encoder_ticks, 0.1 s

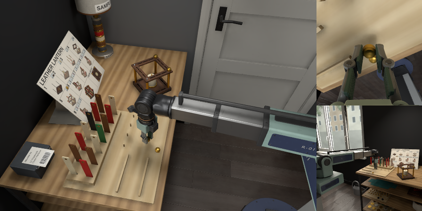R joints 9 85 125 125 0 -85 21, 749 -110 70, 0 0 -100, -50 -87 0, 22. Torso joints 626. Base. Camera 604 458 917, 12 -66 -74, -98 -19 1
2150,3018,125,125,2048,1079,2288,22,626,0,0,2048

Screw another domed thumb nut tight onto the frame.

2169,3034,129,129,2049,1063,2120,12,626,0,0,2048
